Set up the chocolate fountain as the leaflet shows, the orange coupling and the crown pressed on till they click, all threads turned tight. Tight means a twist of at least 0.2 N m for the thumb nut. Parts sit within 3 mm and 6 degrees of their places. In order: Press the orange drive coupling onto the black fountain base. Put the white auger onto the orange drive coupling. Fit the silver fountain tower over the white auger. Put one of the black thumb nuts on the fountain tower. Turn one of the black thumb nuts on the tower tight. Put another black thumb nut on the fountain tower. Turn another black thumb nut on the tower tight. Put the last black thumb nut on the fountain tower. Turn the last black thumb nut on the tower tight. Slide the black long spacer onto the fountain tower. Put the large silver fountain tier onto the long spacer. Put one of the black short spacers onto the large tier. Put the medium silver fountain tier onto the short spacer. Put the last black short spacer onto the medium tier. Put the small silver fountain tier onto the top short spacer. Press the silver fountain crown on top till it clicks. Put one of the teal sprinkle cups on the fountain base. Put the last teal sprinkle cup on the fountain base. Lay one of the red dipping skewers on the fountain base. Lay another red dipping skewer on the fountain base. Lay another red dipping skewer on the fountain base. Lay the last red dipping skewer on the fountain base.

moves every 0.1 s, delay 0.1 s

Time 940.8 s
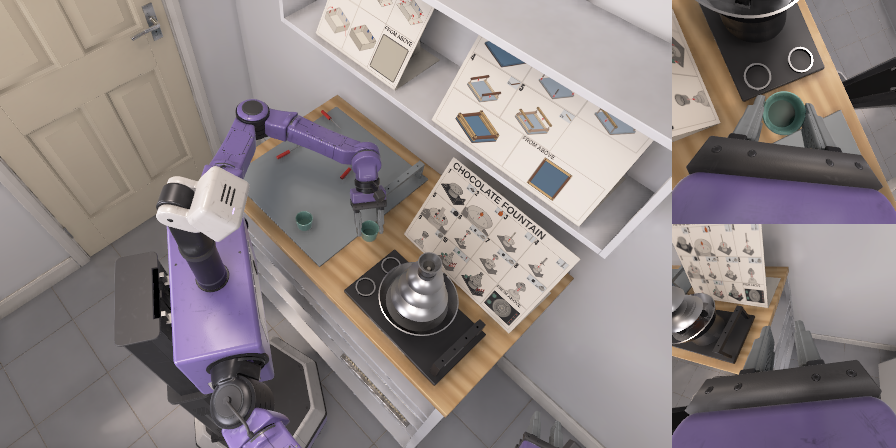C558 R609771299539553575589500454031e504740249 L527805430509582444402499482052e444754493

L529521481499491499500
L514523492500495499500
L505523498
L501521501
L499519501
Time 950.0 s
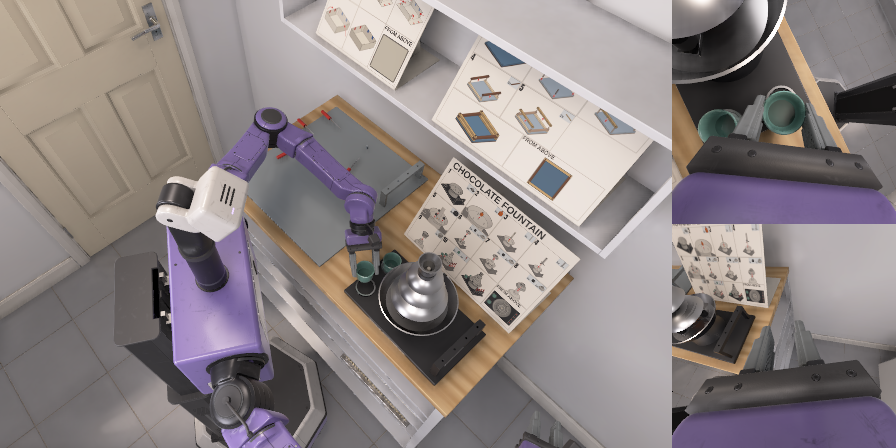C558 R609771299539553575589500454031e504740249 L521816405508582443401500487052e454758490

L500510500
hold
hold
hold
hold
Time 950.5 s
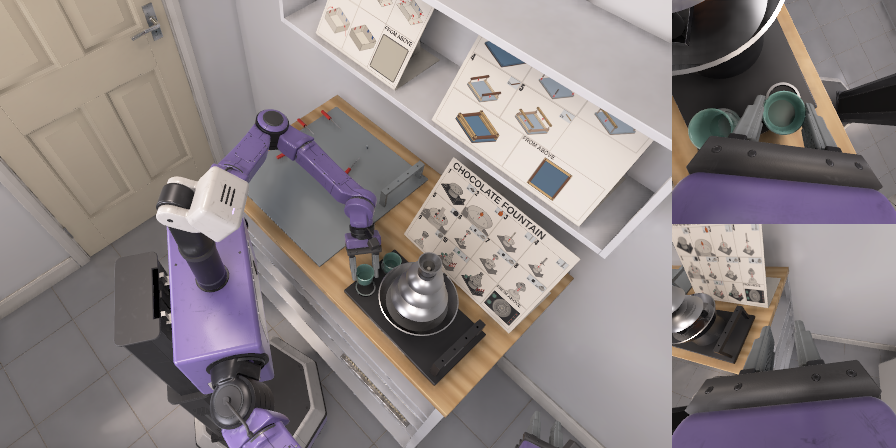C558 R609771299539553575589500454031e504740249 L521820405508582443401500487052e454759490

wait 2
L501500492
L502500485500500501500
L502500482
L502500486
L501500492
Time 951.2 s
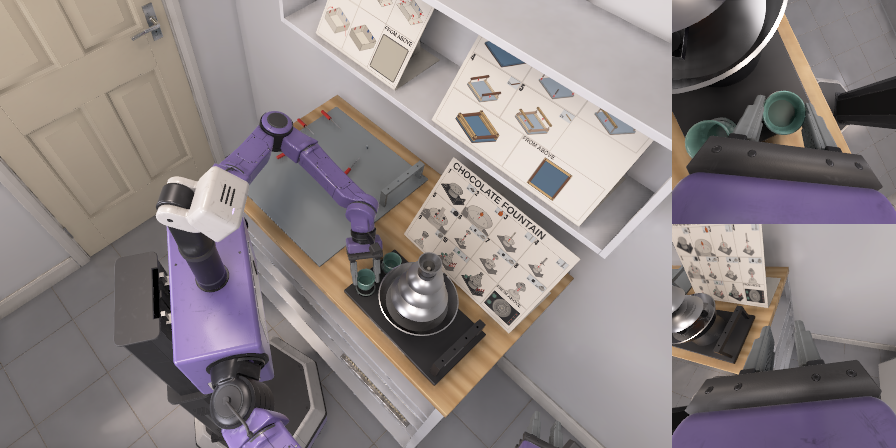C558 R609771299539553575589500454031e504740249 L521820400507582443401499487052e457760488

hold
L499502500
L499504500
L500506500
L500507500
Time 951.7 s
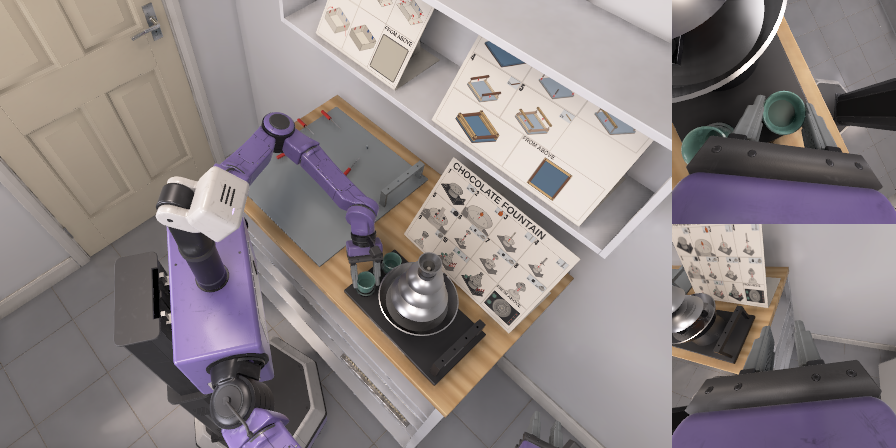C558 R609771299539553575589500454031e504740249 L521821399507582443401499487052e458760488

L500507500
L500507500
L500505500
hold
hold
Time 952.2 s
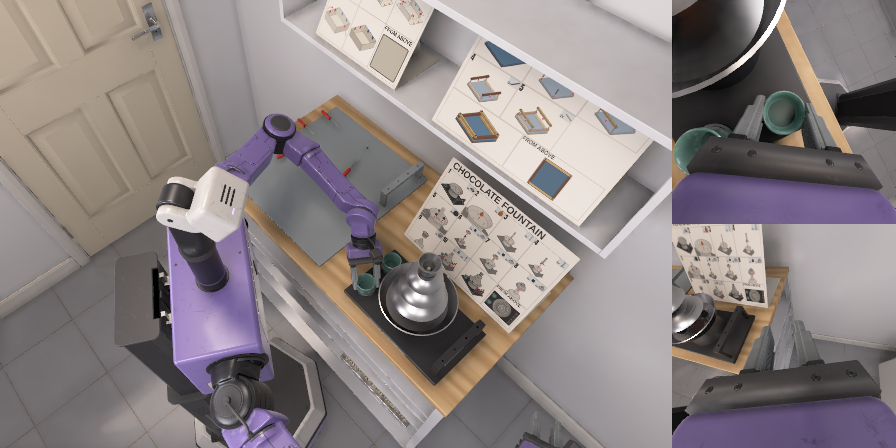C558 R609771299539553575589500454031e504740249 L521824399507582443401499487052e459761487

hold
L500500500500500500513
hold
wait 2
L499494505
L498482513501500500500
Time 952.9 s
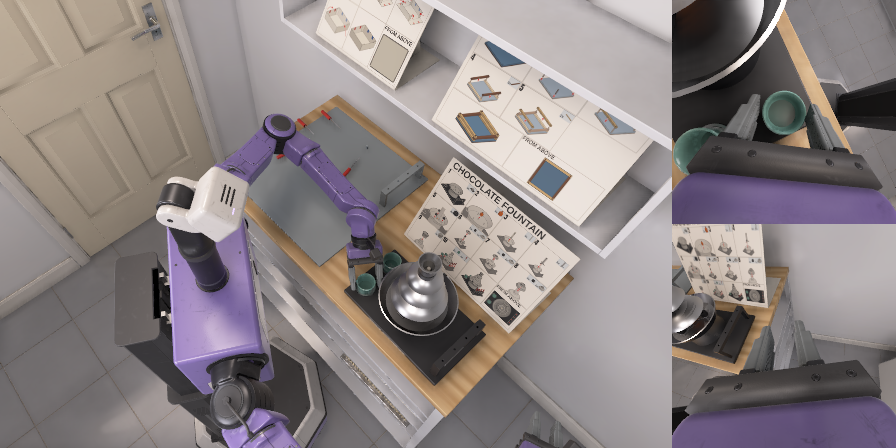C558 R609771299539553575589500454031e504740249 L521824399507582443401499487065e459761487

L497473528504502500463
L497471543509504501500
L497477559516508501500
L498485572522512501500
L499492582526515501500e489481505
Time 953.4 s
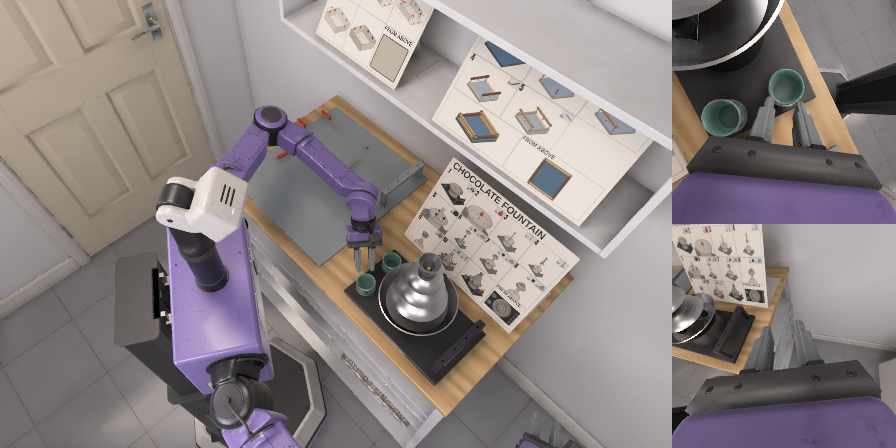C558 R609771299539553575589500454031e504740249 L520814414504588453400500492028e452753491

L500496587528517500500e488484504
L500499590528518499500e487488504
L500500590527519497500
L498500590527520496500
L496501590528520494500
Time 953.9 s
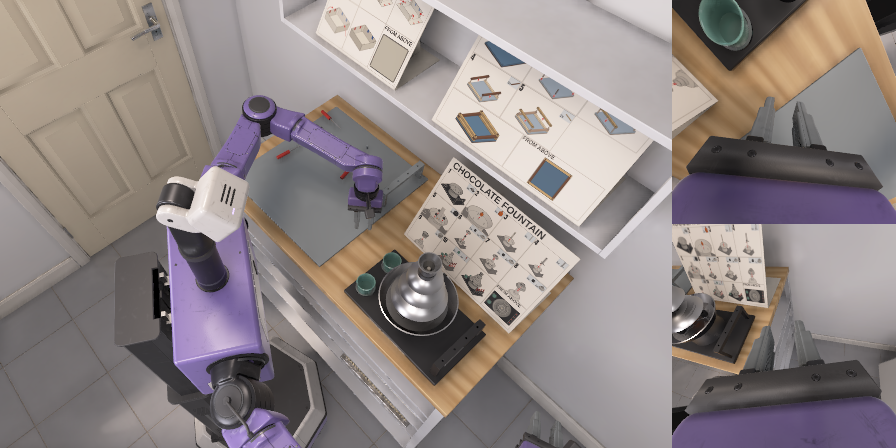C558 R609771299539553575589500454031e504740249 L520813447498599485401501514028e446749493

L491501588530520492500
L485502585532520489500
L476504579534519486500
L468506569535518483500
L465508556532515483500
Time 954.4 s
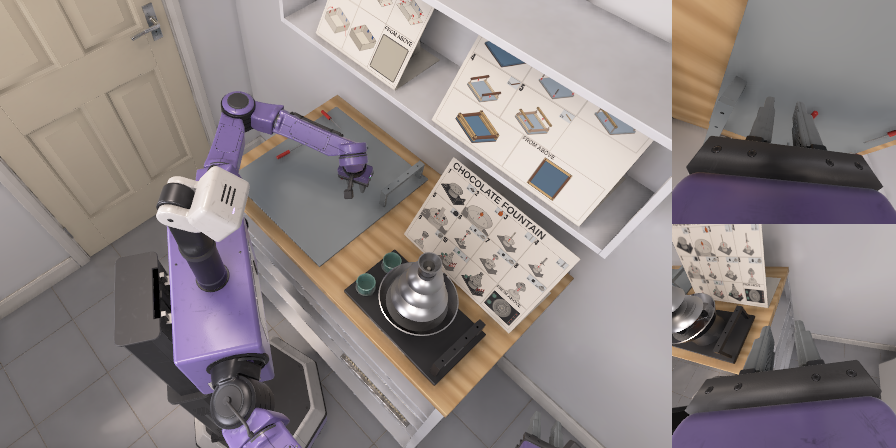C558 R609771299539553575589500454031e504740249 L514814486516594530410501544028e423750495

L469512543527512485500
L479515530519509489500
L490517518
L498514509
L501509504
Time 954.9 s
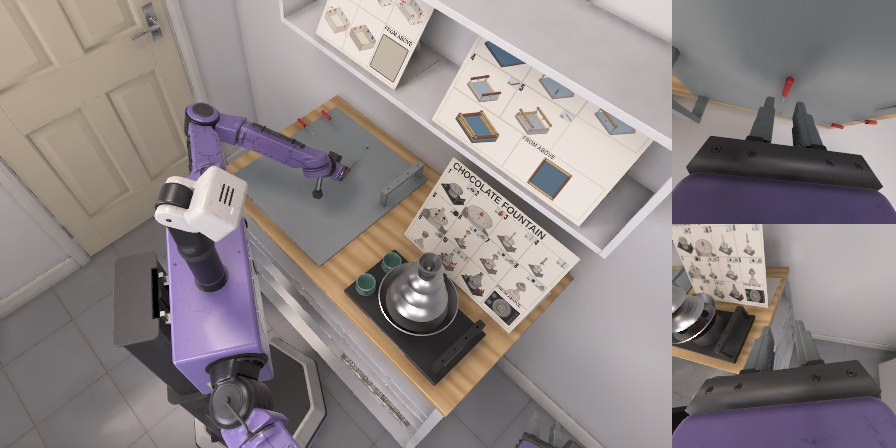C558 R609771299539553575589500454031e504740249 L504819500536578552418500557028e406755492

hold
hold
hold
hold
hold
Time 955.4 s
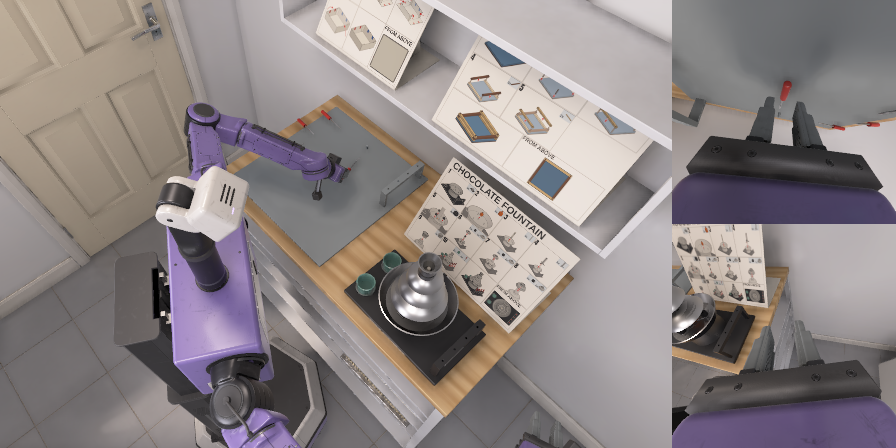C558 R609771299539553575589500454031e504740249 L505821501537577552418500557028e406755492

hold
L504511506501500500500
L508521512
L510525515
L509520513
L505511507
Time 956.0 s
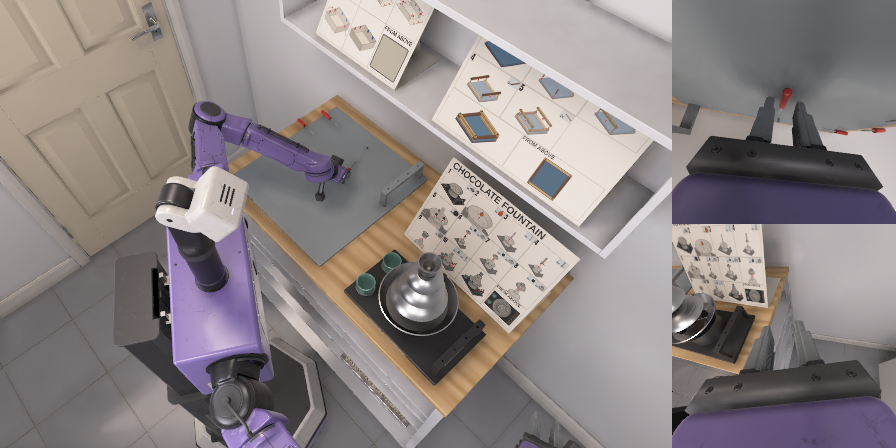C558 R609771299539553575589500454031e504740249 L507828506537576553418499557028e411754493

hold
hold
L499500500500500499472
L500500501
hold
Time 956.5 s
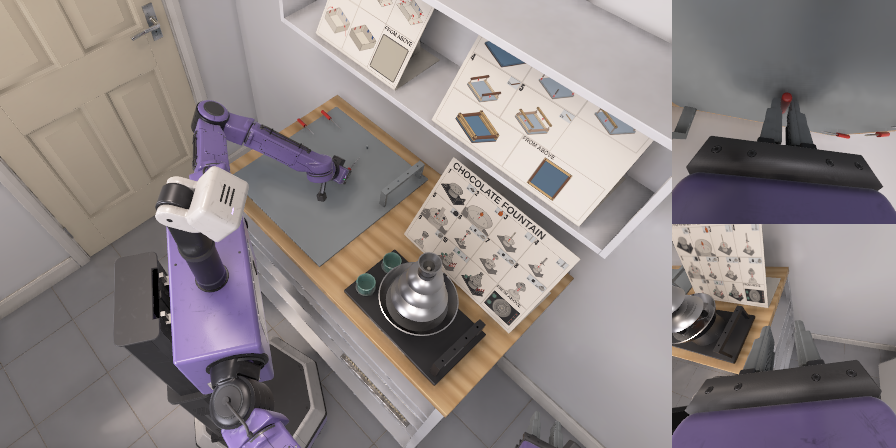C558 R609771299539553575589500454031e504740249 L508829506537576553418500557012e412754493

hold
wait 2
L501490499
L503479495499499501500
L509468483495497504500
L517464468491494506500
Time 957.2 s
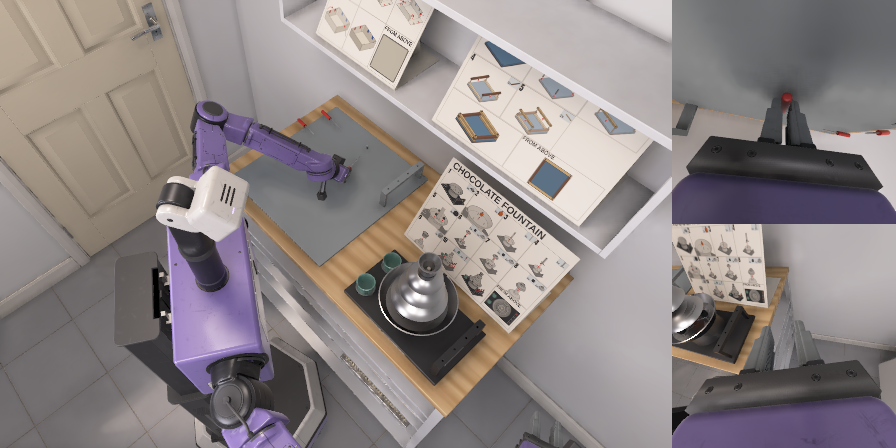C558 R609771299539553575589500454031e504740249 L508826506537576553418500557012e411755493

L526461453486491509500
L532461441483489510500
L535461434481488511500e569477501
L536463431480488511500e572477494
L537465429479487510500e570477488
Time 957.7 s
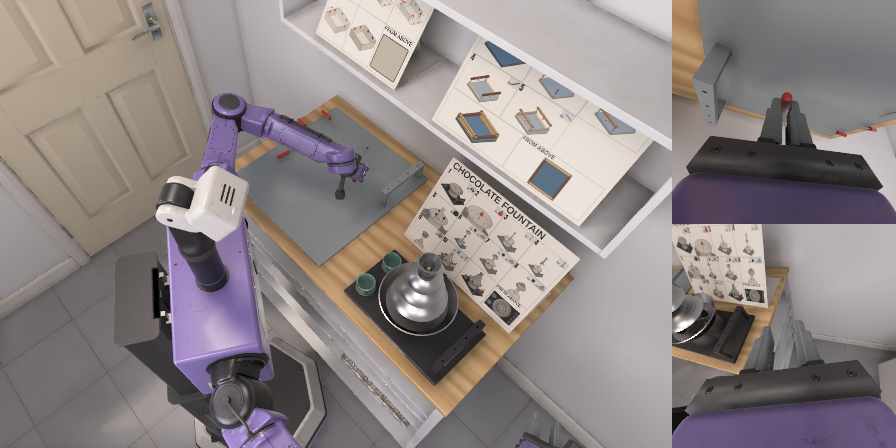C558 R609771299539553575589500454031e504740249 L520809485520590539411500545012e435747495

L538466428479486509500e569480482
L539468428479485507500
L539470428480484506500
L540472428481483505500
L541473428481481504500
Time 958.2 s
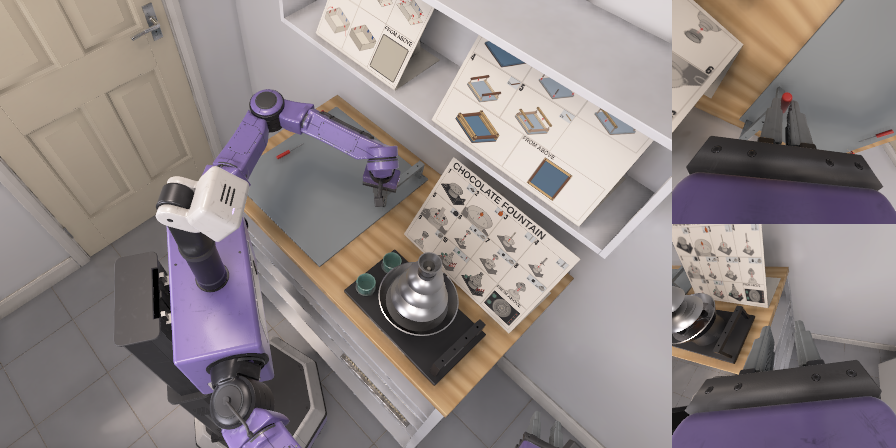C558 R609771299539553575589500454031e504740249 L536796456504599514403500525012e462739486

L542475427482480502500
L543477427483479501500
L544479427484479499500e545507459
L544481427484479499500
L545482427483479497500
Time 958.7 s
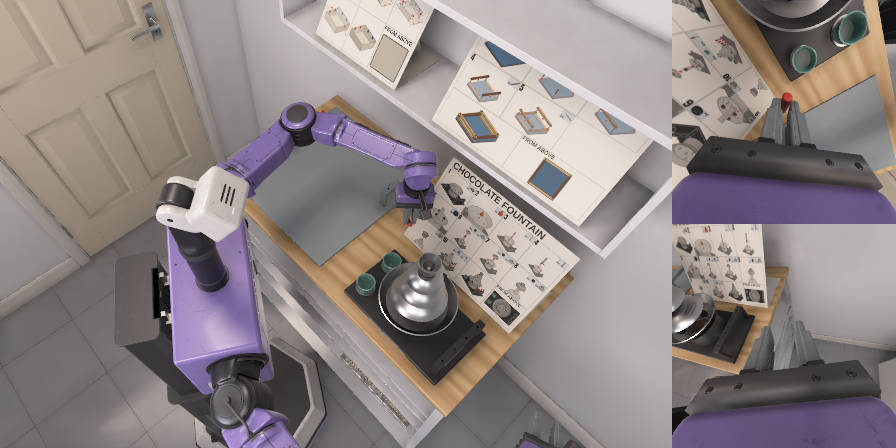C558 R609771299539553575589500454031e504740249 L552786429499600492400499499012e479739473

L545483427482480496500
L546485426481482495500
L546487426479484494500
L547491425475488492500
L547495426471493491500
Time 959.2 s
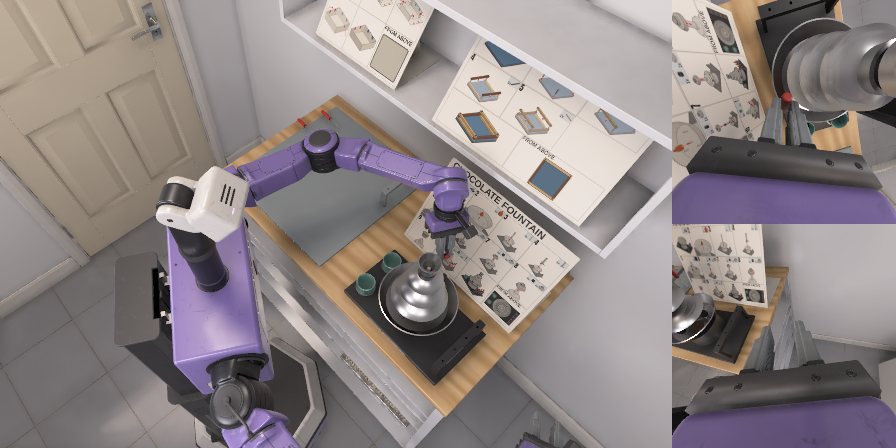C558 R609771299539553575589500454031e504740249 L573779396510593466404500470012e495744450

L546500428468498489500
L543505434467501489500
L534512449473502490500
L524518466481501493500
L513521483490501496500
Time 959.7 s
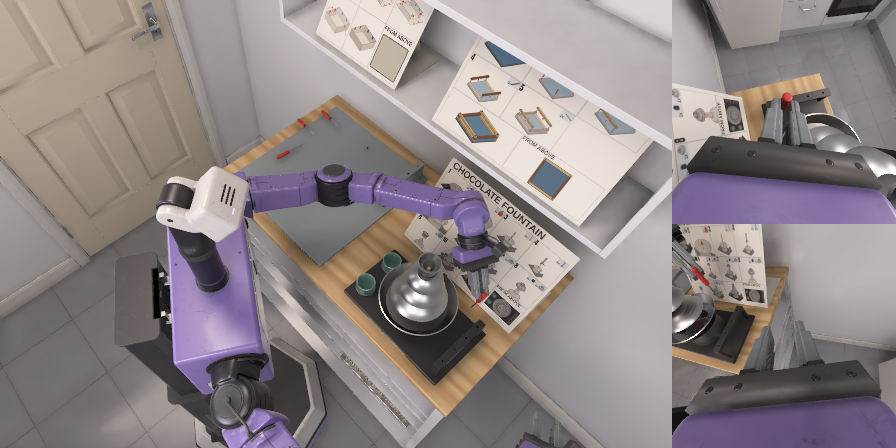C558 R609771299539553575589500454031e504740249 L589779370521572433405499469012e499753434

L505522493495500498500
L501519498
L500517500
L500510500
L500506500
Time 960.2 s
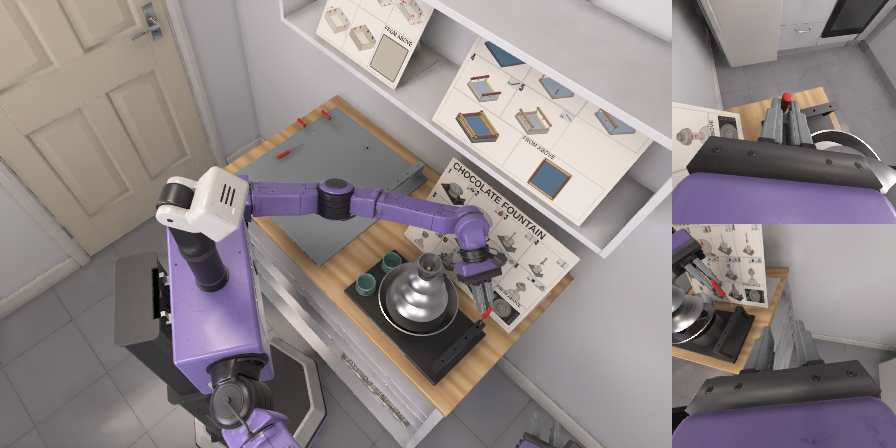C558 R609771299539553575589500454031e504740249 L593787366523564427405500470012e499758429

hold
hold
hold
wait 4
L500502500
L500504500
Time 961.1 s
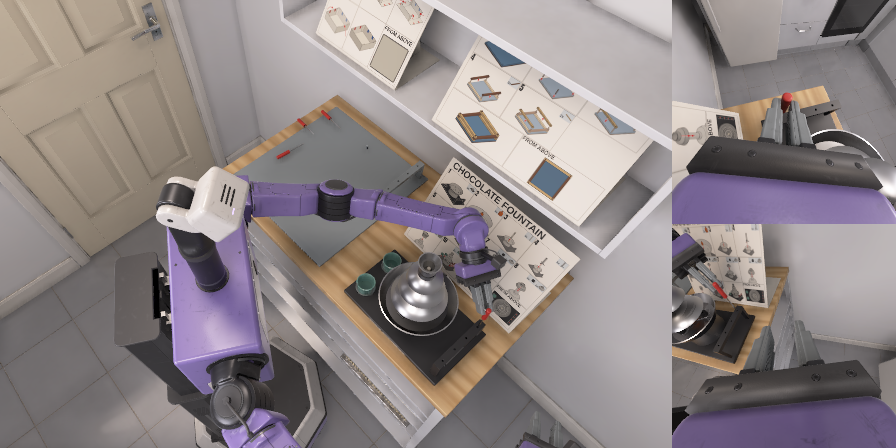C558 R609771299539553575589500454031e504740249 L593789366523564427405500470012e499759429

L500506500
L500506501
L500506501
L499505501
L499504500
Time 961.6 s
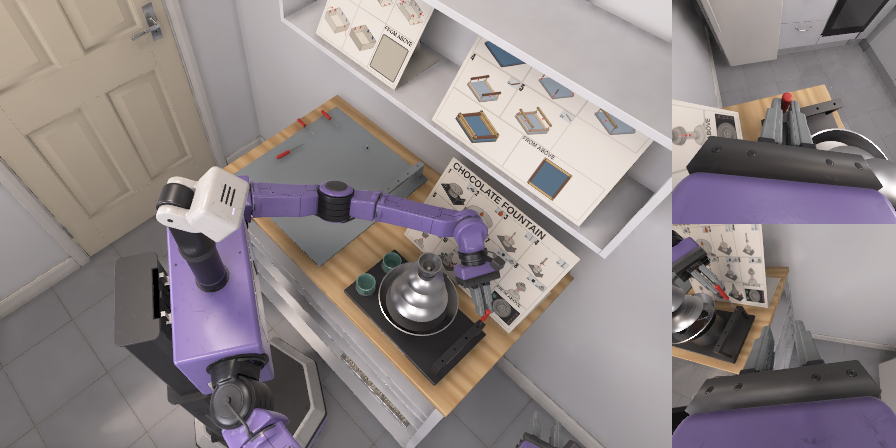C558 R609771299539553575589500454031e504740249 L593791366523564427405500470012e499760429

hold
hold
hold
L500512500
L500524500
L500533500
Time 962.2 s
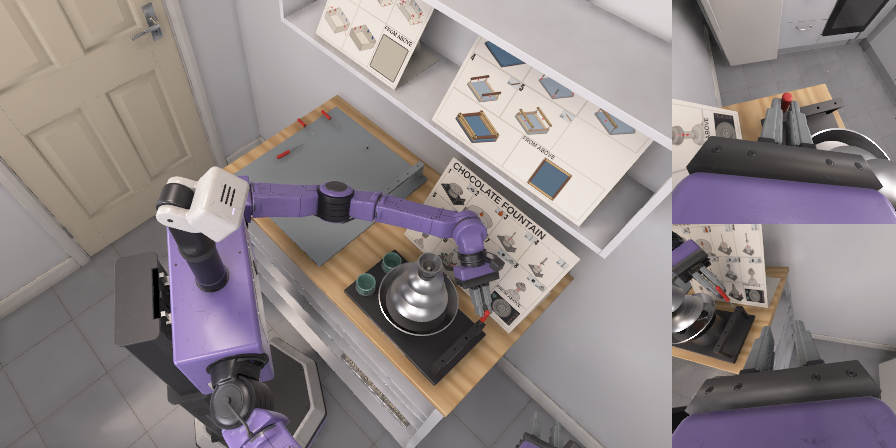C558 R609771299539553575589500454031e504740249 L593793366523564427405500470012e499761429

L500532501
L500527501
L500519500
L500511500
hold
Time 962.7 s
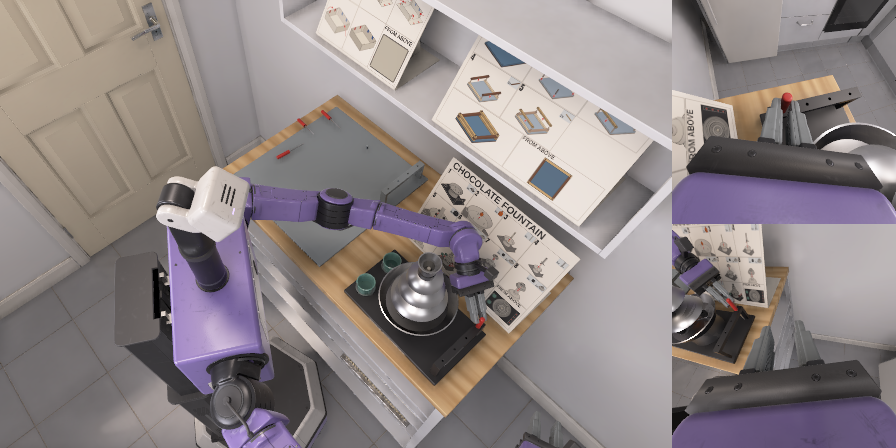C558 R609771299539553575589500454031e504740249 L593805366523564427405500470012e499766426

hold
hold
L500503501501500500512
hold
L500499502
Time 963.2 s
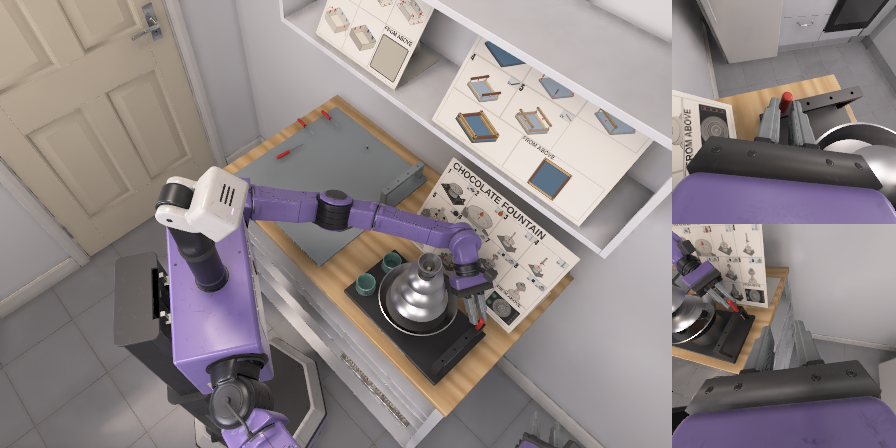C558 R609771299539553575589500454031e504740249 L593806366523564427405500470024e498766426

L497489512
L493479525501498501495
L491471545506491503500e491501555
L490469560510484505500
L489473564513479506500
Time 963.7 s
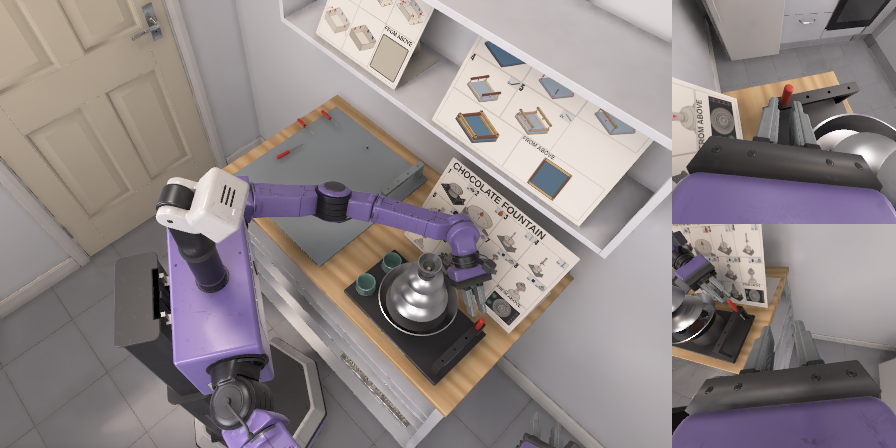C558 R609771299539553575589500454031e504740249 L591801373525566429406500467019e497766436

L487480562513477507500
L478490561512475508500
L470497565511474508500
L460503570510473508500
L454507572508473508500
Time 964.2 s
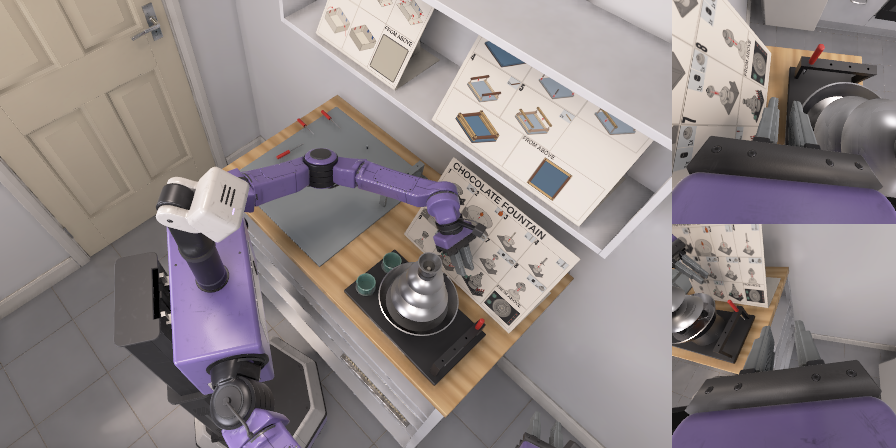C558 R609771299539553575589500454031e504740249 L584794399538580453422500438019e488762461

L450510572506473508500
L448511570505474508500e449498546
L447513568504475508500
L446514567504475508500
L445514566503475508500
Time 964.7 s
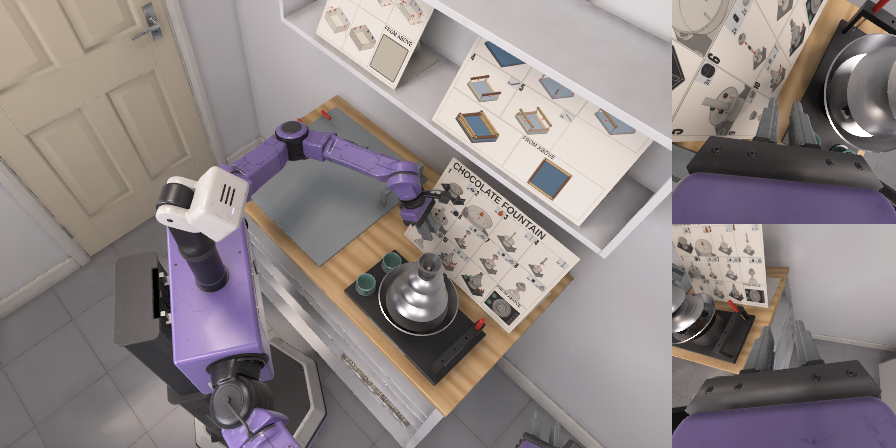C558 R609771299539553575589500454031e504740249 L564797428543587476451500413019e468761482

L444515566503476508500
L443515565502476508500
L442514565502477507500
L441514563501477507500
L440513563500478507500
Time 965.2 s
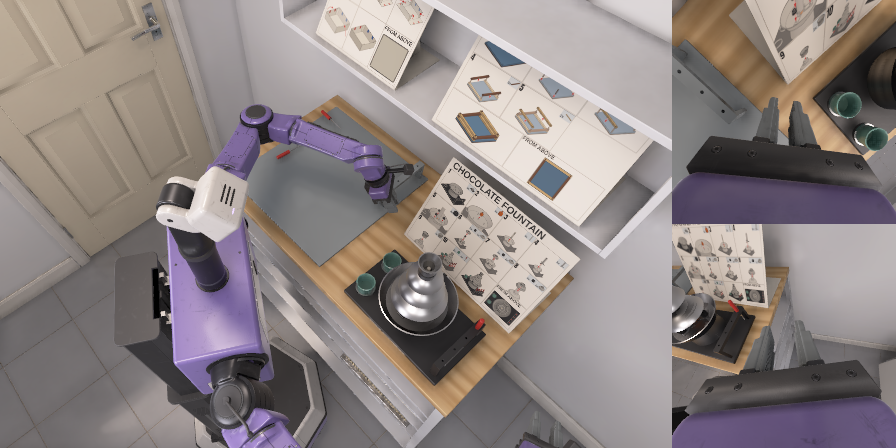C558 R609771299539553575589500454031e504740249 L540803456539592494484500401019e442757493

L438513561500478507500
L437512560500478506500
L435511558500479505500
L433511556499480505500e437476486
L432509554499481504500
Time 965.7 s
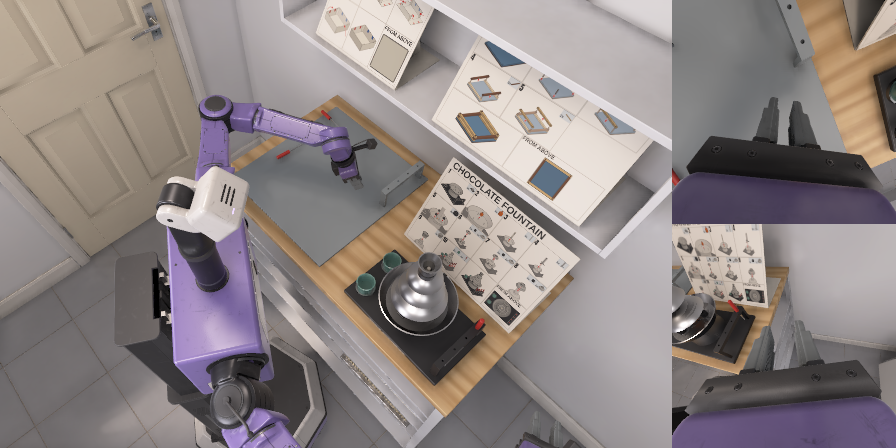C558 R609771299539553575589500454031e504740249 L514808481532595505515500401019e415750494

L430509552499482504500
L428507550499484503500
L426506546499485502500e446479467
L425506544500486501500e450481464
L425506542500486501500e456482463
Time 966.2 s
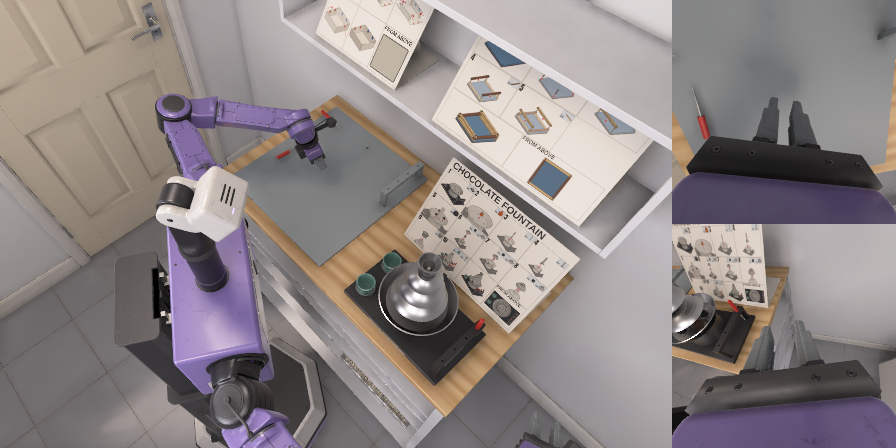C558 R609771299539553575589500454031e504740249 L482812504525596511541499409019e385739481

L426508542500486501500
L430509540500487501500
L442511533500489501500
L457513525500492501500
L476515515
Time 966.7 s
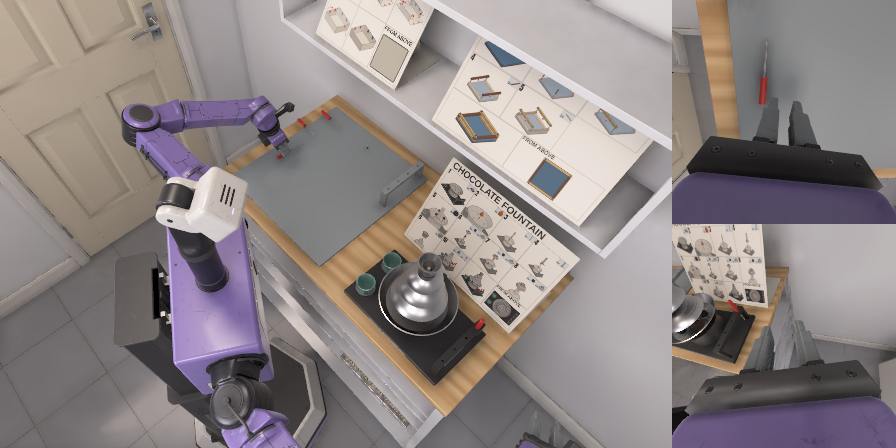C558 R609771299539553575589500454031e504740249 L453816520522596515558500418019e373736468

L490515508500498501500
L498511502
hold
L500502500
hold
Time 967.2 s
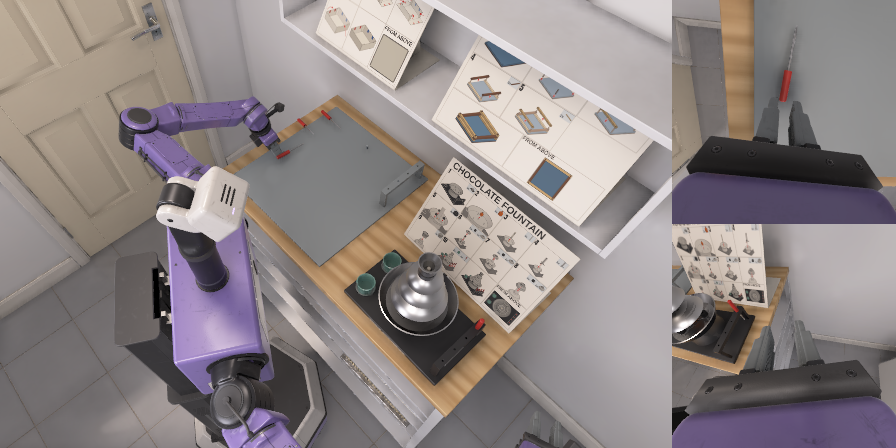C558 R609771299539553575589500454031e504740249 L449820522521597516560500420019e373737469

hold
hold
hold
L503513502500501500500
L506525505
L507530506
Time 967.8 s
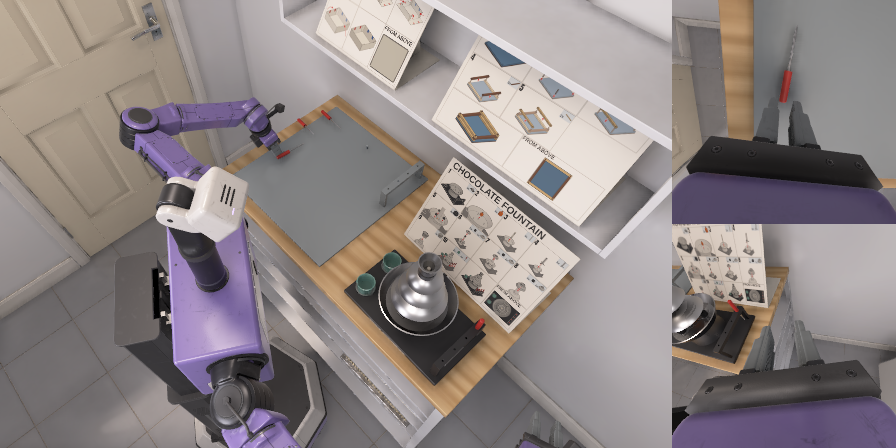C558 R609771299539553575589500454031e504740249 L449822523521597516559500420019e373737469

L506525505
L503515502
hold
hold
L500500500500501500481
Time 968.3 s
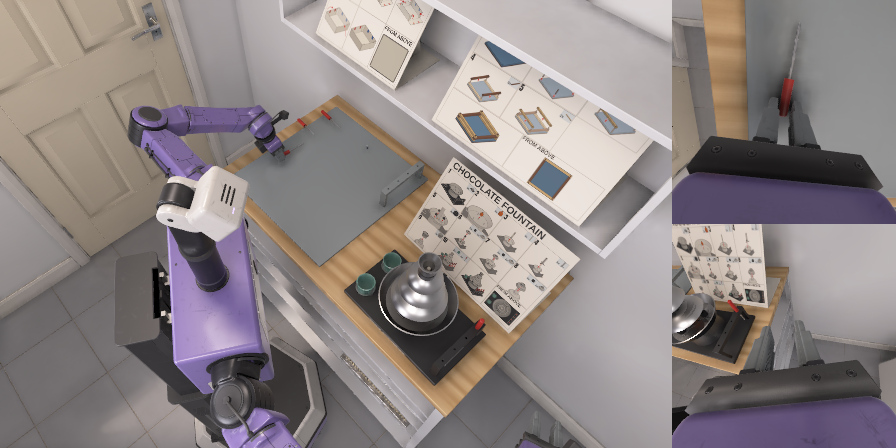C558 R609771299539553575589500454031e504740249 L451830524521597515559500419019e377740474

hold
hold
hold
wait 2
L501491500e500495499
L505481499500502501500e501491499
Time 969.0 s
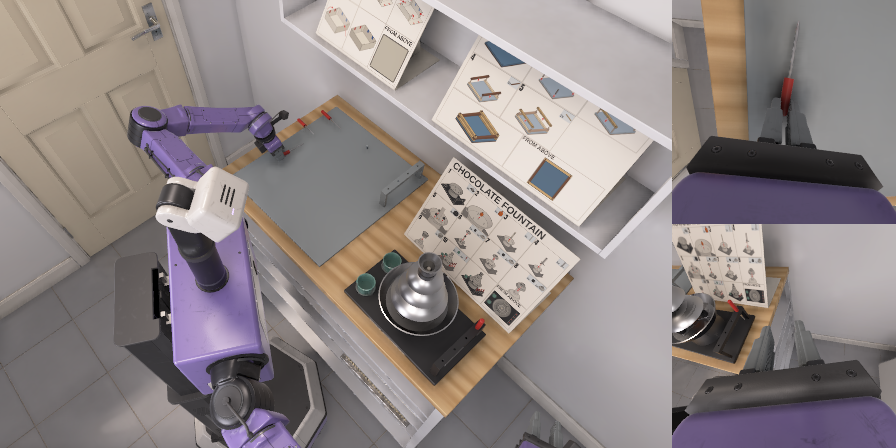C558 R609771299539553575589500454031e504740249 L451830524521597515558500419012e377740474

L517475493499510503500
L532475486499519506500
L551474476499531508500
L563472470499538510500
L568468465500543510500
